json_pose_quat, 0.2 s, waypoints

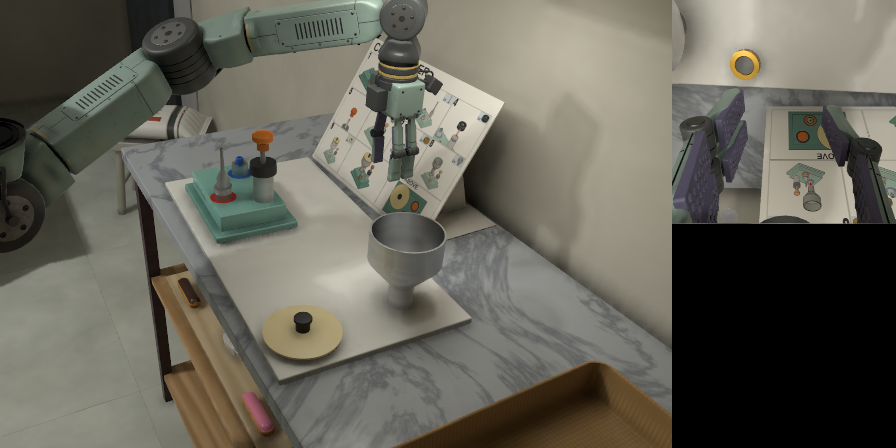R 797 -220 182, -1 0 -100, 18 98 0, 60. Camera 79 -909 664, 56 64 -53, 77 -64 5
{"arm": {"position": [0.797, -0.220, 0.182], "rotation": [0.004, -0.091, -0.996, 0.001], "gripper": 0.060}}

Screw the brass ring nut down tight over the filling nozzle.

{"arm": {"position": [0.788, -0.256, 0.141], "rotation": [0.002, -0.014, -1.000, 0.000]}}
